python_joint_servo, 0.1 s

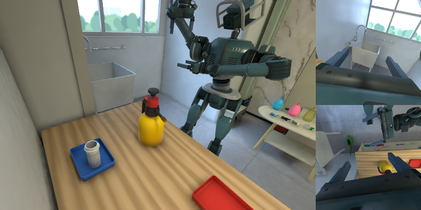R joints 156 38 -119 93 -41 105 -132, 363 -203 481, 0 0 -100, 0 100 0, 110. L joints 96 17 -109 125 -40 -28 -51, 301 -186 301, 9 -100 0, -100 -9 0, 110. Torso joints 431. Base. Camera 1170 302 534, -69 -53 -50, -64 76 7
right.servo_j([2.726, 0.664, -2.080, 1.616, -0.708, 1.835, -2.308])
right.gripper.move(0.110)
left.servo_j([1.672, 0.289, -1.897, 2.173, -0.705, -0.494, -0.895])
left.gripper.move(0.110)
torso.move(0.431)
base.move(0.000, 0.000, 0.000)

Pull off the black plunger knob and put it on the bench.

right.servo_j([2.721, 0.658, -2.081, 1.611, -0.708, 1.834, -2.310])
left.servo_j([1.667, 0.294, -1.894, 2.170, -0.712, -0.487, -0.892])
base.move(0.003, 0.001, 0.005)
